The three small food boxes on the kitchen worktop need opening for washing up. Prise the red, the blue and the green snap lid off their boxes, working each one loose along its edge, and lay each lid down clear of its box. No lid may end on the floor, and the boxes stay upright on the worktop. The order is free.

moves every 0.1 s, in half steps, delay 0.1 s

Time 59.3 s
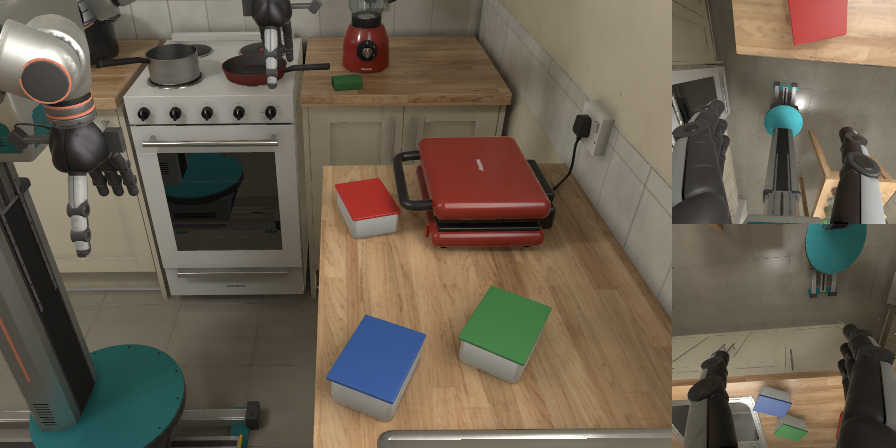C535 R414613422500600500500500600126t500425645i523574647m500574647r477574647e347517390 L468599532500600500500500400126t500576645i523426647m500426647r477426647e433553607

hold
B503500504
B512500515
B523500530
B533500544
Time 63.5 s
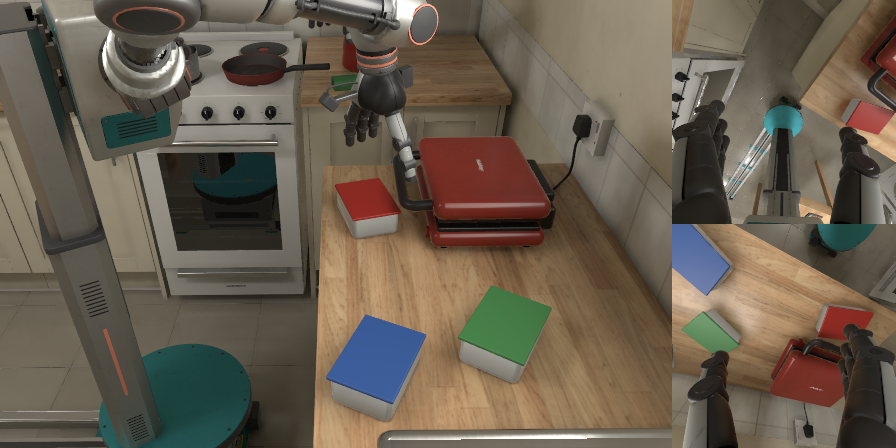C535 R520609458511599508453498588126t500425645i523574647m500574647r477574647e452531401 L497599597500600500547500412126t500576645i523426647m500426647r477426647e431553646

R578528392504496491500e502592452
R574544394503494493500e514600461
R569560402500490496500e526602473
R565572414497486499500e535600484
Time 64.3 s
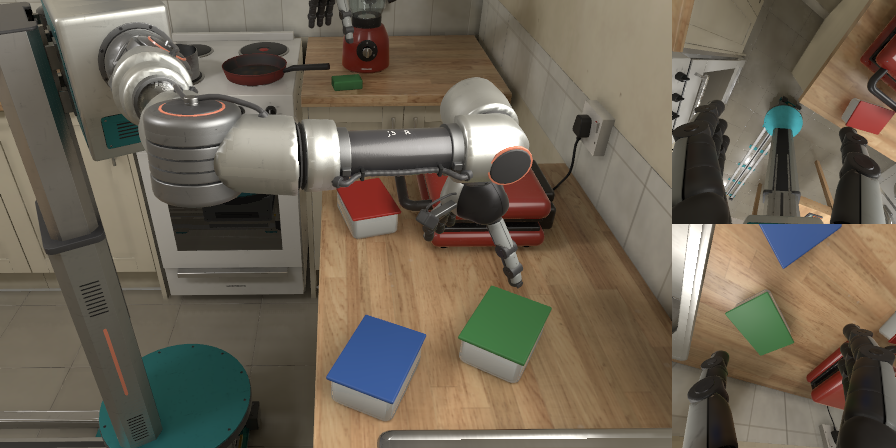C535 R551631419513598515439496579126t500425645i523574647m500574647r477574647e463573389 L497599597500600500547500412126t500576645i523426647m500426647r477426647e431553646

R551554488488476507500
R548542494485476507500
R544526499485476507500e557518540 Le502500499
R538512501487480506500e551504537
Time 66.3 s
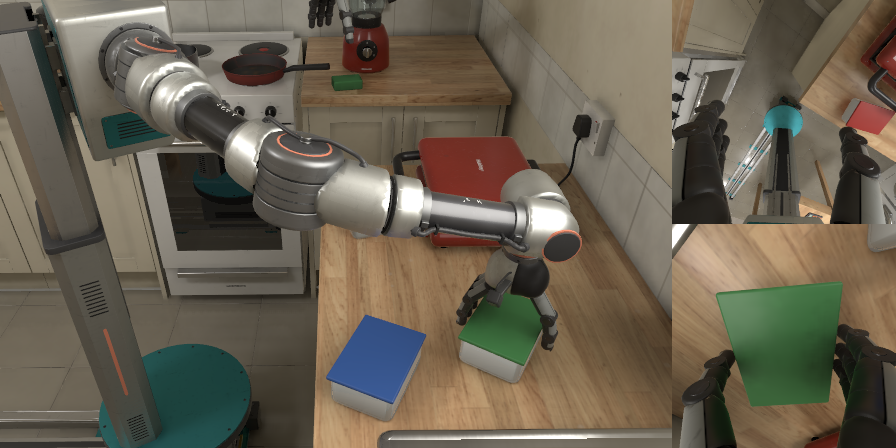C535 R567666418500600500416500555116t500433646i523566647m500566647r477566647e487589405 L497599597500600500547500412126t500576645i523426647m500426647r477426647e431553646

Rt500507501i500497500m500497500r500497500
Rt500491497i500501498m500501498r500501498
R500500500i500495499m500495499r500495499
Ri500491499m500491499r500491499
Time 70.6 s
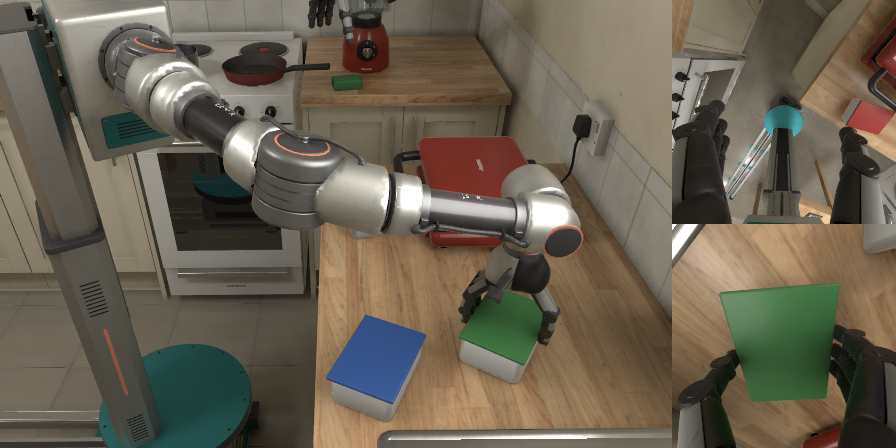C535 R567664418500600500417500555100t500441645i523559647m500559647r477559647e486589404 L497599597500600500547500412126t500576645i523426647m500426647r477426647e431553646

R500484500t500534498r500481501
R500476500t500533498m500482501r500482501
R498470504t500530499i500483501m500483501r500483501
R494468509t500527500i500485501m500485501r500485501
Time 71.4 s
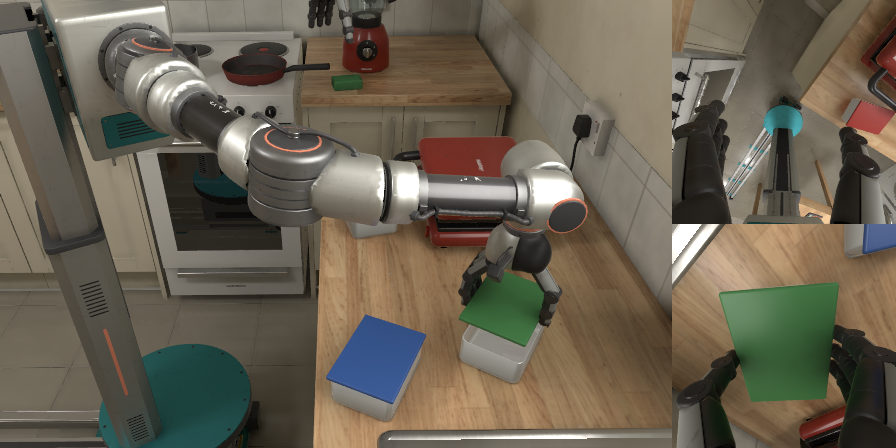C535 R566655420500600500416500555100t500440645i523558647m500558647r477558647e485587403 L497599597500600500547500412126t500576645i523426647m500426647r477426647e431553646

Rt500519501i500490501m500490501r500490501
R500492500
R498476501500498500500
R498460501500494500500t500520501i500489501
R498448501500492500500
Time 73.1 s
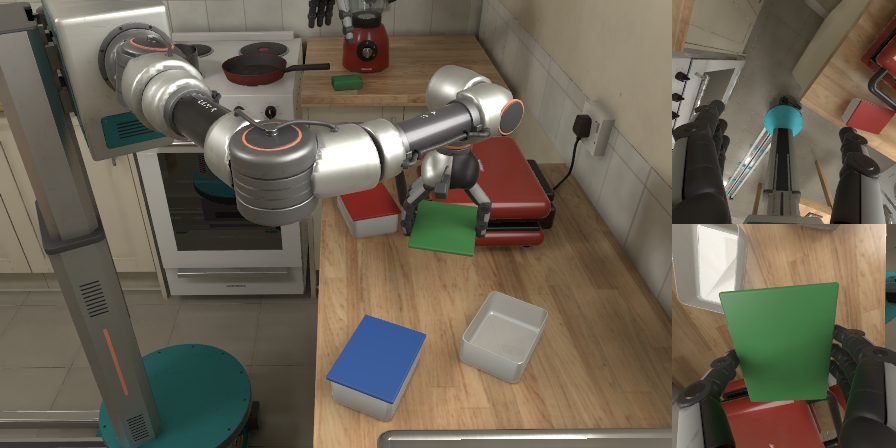C535 R544643454501600499403501524100t500440645i523558647m500558647r477558647e481584399 L497599597500600500547500412126t500576645i523426647m500426647r477426647e431553646

R498582504503492501500
R498576501e508506505
R500566500e508506505
R500556500e505508504
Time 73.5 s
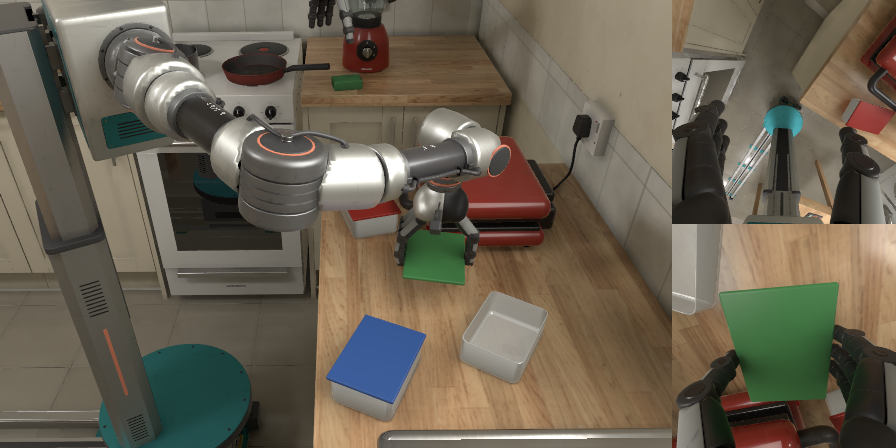C535 R543661456500600500402500518100t500440645i523558647m500558647r477558647e483586401 L497599597500600500547500412126t500576645i523426647m500426647r477426647e431553646

R499546498e505508504
R499538498
R500530500
R500520500
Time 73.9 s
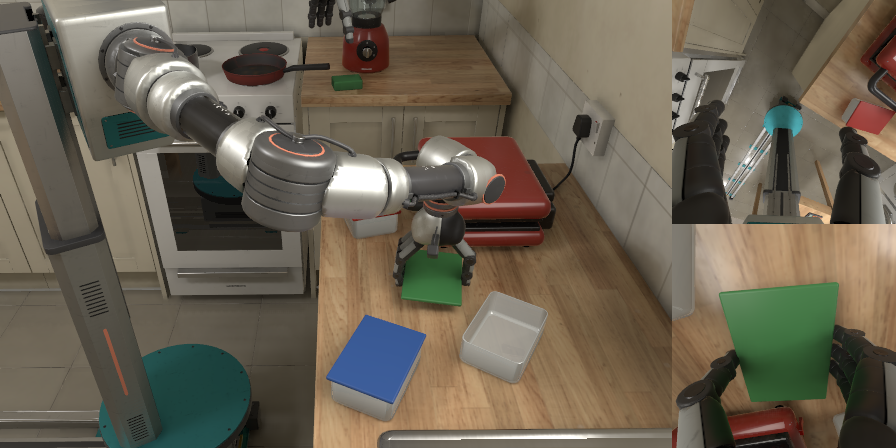C535 R543672456500600500402500518100t500440645i523558647m500558647r477558647e484588402 L497599597500600500547500412126t500576645i523426647m500426647r477426647e431553646

R500512500
hold
hold
hold
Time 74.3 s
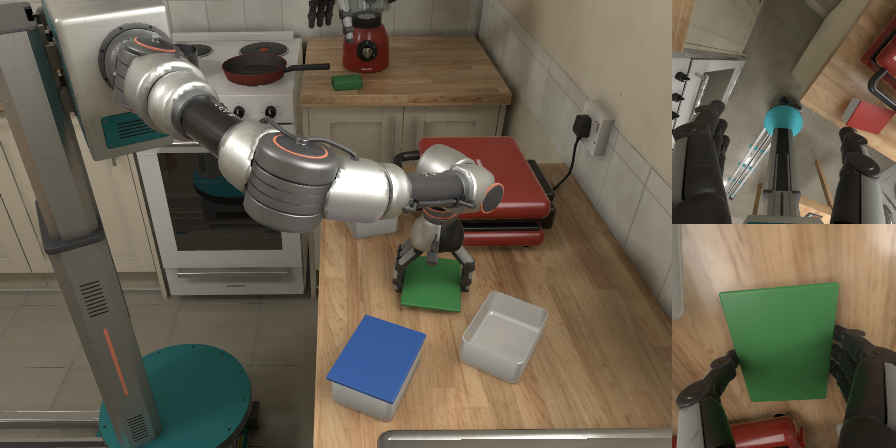C535 R543675456500600500402500518100t500440645i523558647m500558647r477558647e485589403 L497599597500600500547500412126t500576645i523426647m500426647r477426647e431553646

Rt500515501i500492501m500492501r500492501
R500502500499500498500t500505501i500497501m500497501r500497501
Rt500499500i500501500m500501500r500501500
Rt500499500i500501500
Rt500499500i500502500m500502500r500502500
Rt500498500i500503500m500503500r500503500
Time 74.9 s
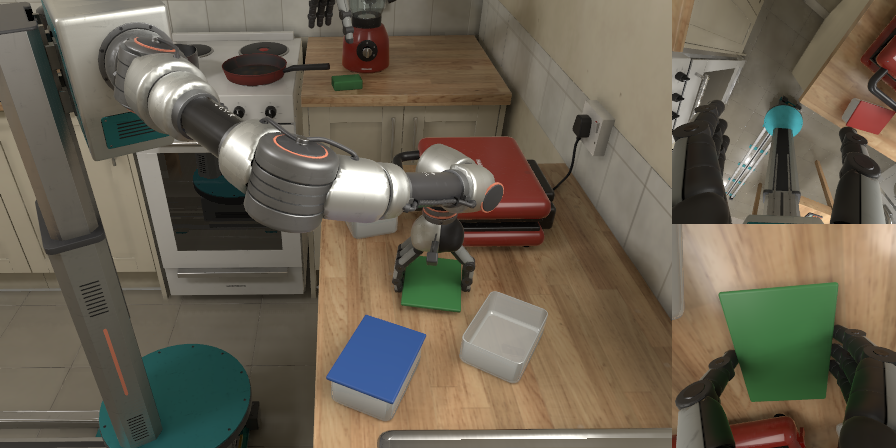C535 R543675456500600500402500518104t500438645i523560647m500560647r477560647e485589403 L497599597500600500547500412126t500576645i523426647m500426647r477426647e431553646

Rt500495500i500506500m500506500r500506500
Ri500506500m500506500r500507500
Ri500505500m500506500r500506500
Rt500499500i500501500
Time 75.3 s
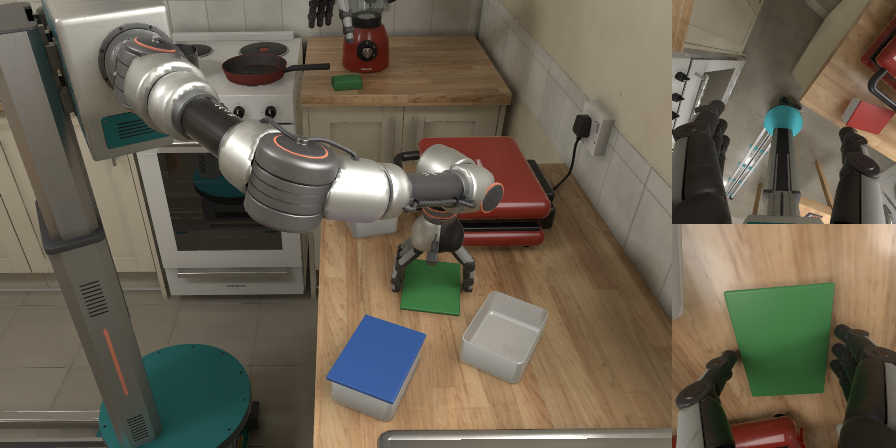C535 R543675456500600500402500518113t500434645i523565647m500565647r477565647e485589403 L497599597500600500547500412126t500576645i523426647m500426647r477426647e431553646

Rr500499500
hold
Ri500498500m500499500
Rt500503501i500499500
Rt500509502i500496501m500496501r500497501
R500498500t500511502i500495501m500495501r500495501
R500480500t500506502i500497501m500497501r500497501
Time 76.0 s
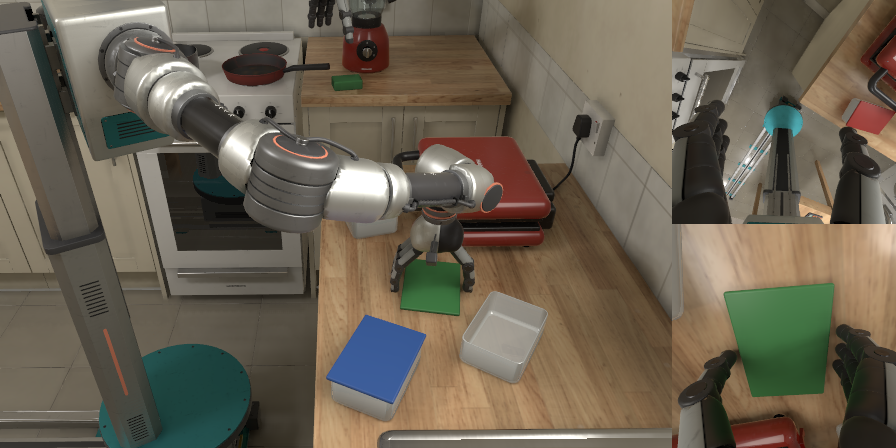C535 R543675456500600500402500518115t500435645i523566647m500567647r477567647e485589403 L497599597500600500547500412126t500576645i523426647m500426647r477426647e431553646

R500456500t500497500i500502500m500501500r500501500
R500432500t500490498i500505499m500503499r500504499
R500418500500498500500i500505499m500503499r500504499
R498406501500494500500
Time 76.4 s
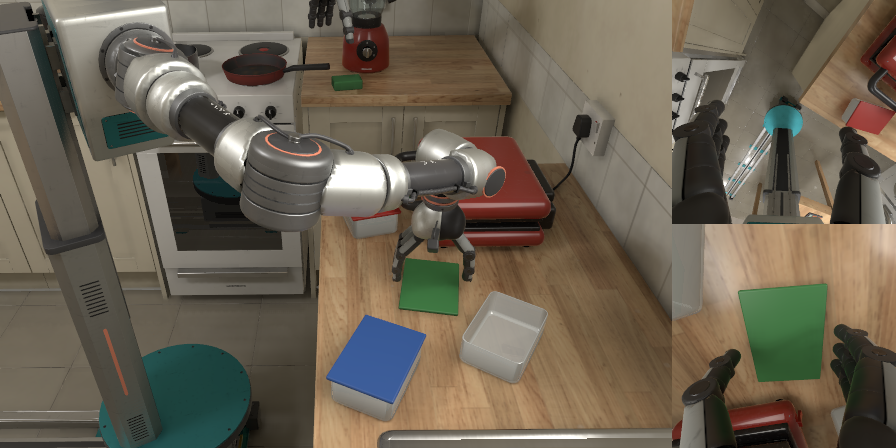C535 R543666456501600500402501518112t500437646i523565647m500566647r477565647e483587401 L497599597500600500547500412126t500576645i523426647m500426647r477426647e431553646

R497400507499492498500
R487406524499488498500t500498500
R474422546499486498500
R461452570500486496500
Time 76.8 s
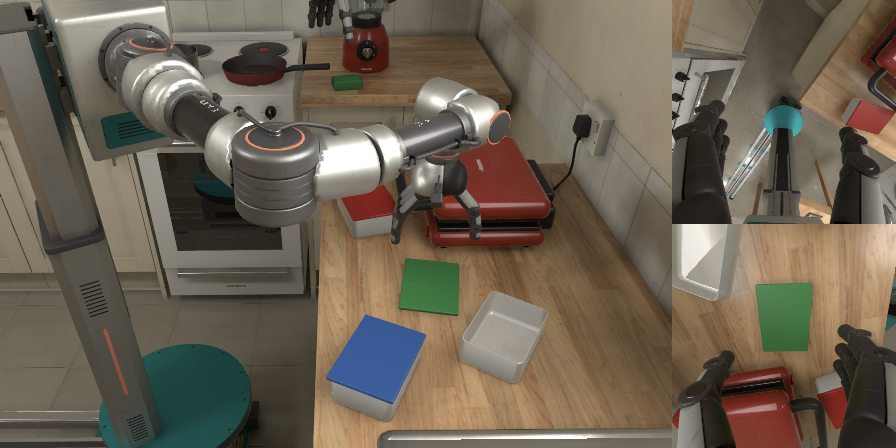C535 R541644458502600500401502511119t500431645i523568647m500568647r477568647e481584399 L497599597500600500547500412126t500576645i523426647m500426647r477426647e431553646

R451482586500486496500
R448498592500484496500
R447504590500482496500e540500535
R445504591501482497500e544500541
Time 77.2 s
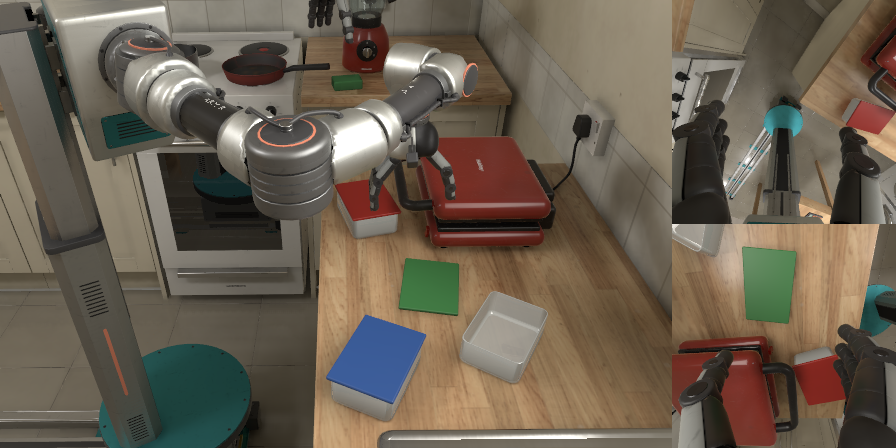C535 R532638473506600500400506502120t500430645i523568647m500568647r477568647e486584404 L497599597500600500547500412126t500576645i523426647m500426647r477426647e431553646

R445504591501484497500e547502547
R447504590501484497500
R448504592502484496500
R447506590502484496500
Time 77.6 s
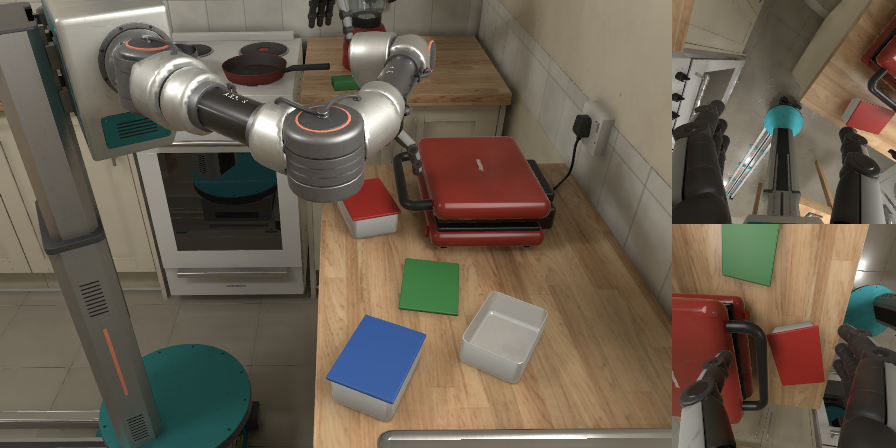C535 R519639496510599501401510487120t500430645i523568647m500568647r477568647e497584414 L497599597500600500547500412126t500576645i523426647m500426647r477426647e431553646

R449512587501486497500
R457526572501488497500
R468540555503490498500e526514550
R482546532502494499500
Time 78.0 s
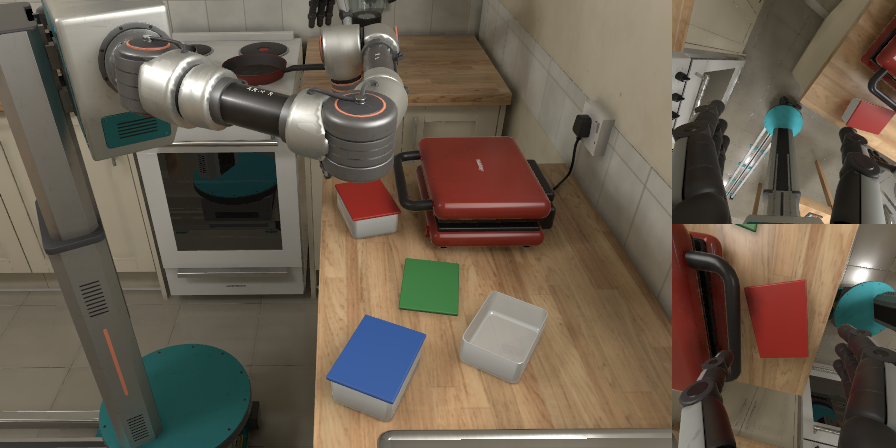C535 R508642515513599502404513476120t500430645i523568647m500568647r477568647e507587431 L497599597500600500547500412126t500576645i523426647m500426647r477426647e431553646

R493542511502496499500
R498524501
hold
hold
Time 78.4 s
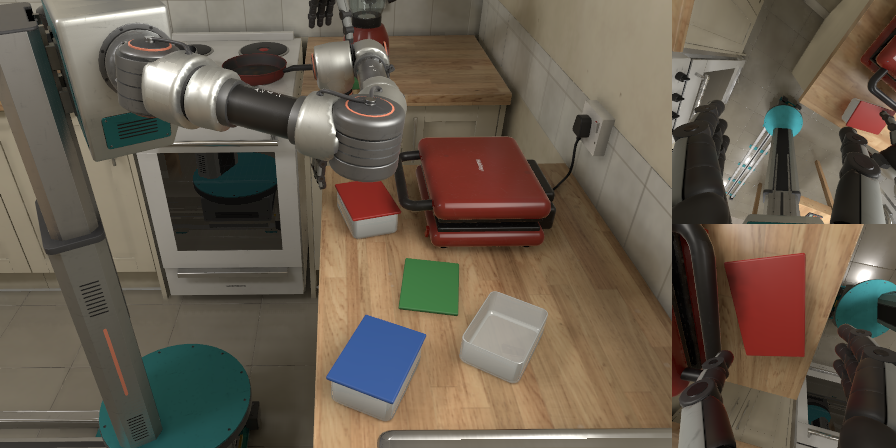C535 R505650519514599504405514473120t500430645i523568647m500568647r477568647e509590435 L497599597500600500547500412126t500576645i523426647m500426647r477426647e431553646

hold
R506512499500502500500
R511524496500504500500
R514532496
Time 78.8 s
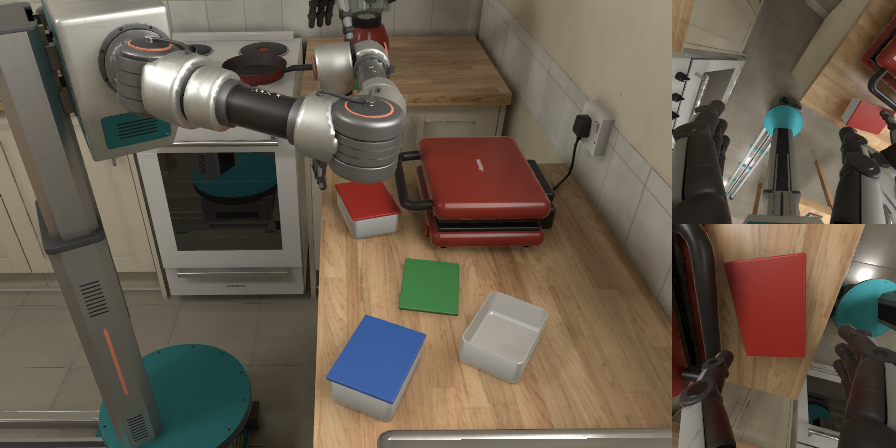C535 R506651519514599504405514474120t500430645i523568647m500568647r477568647e509591435 L497599597500600500547500412126t500576645i523426647m500426647r477426647e431553646

R515538502
R515540505
R515536505
R514530503499500503500
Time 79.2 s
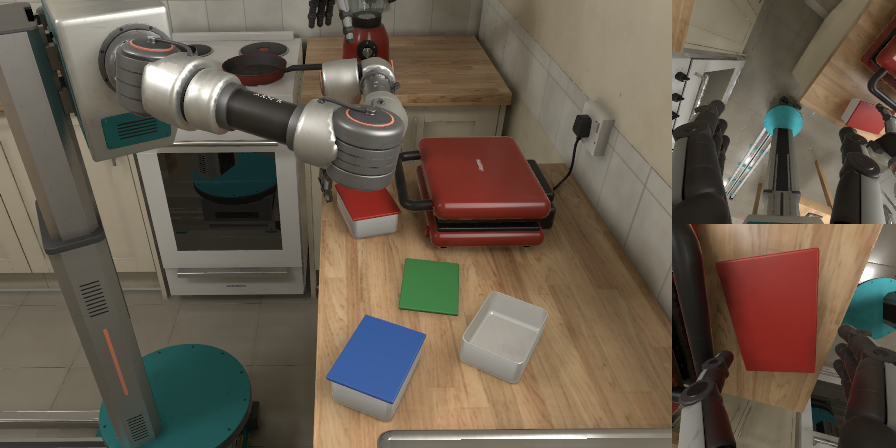C535 R509659519514599504404514475120t500430645i523568647m500568647r477568647e509594435 L497599597500600500547500412126t500576645i523426647m500426647r477426647e431553646

R510524501499500505500
R507520500498500508500
R505514501497500511500t500501500
R505508501497500514500t500505501i500498500m500498500r500498500
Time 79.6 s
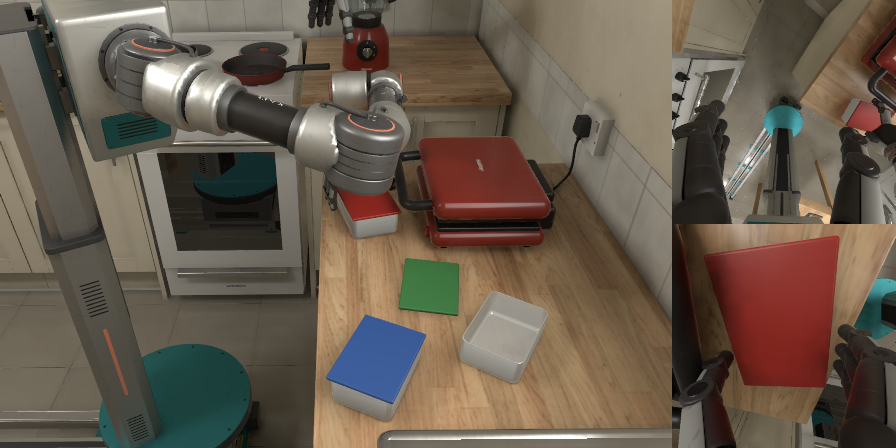C535 R511665520510600502404510475120t500430645i523568647m500568647r477568647e509597436 L497599597500600500547500412126t500576645i523426647m500426647r477426647e431553646

R505506501497500514500t500501500m500499500r500499500
R504504502498500508500t500504501i500498501m500498501r500498501
Rt500499499i500501500m500501500r500501500
Rt500498499i500501500r500500499
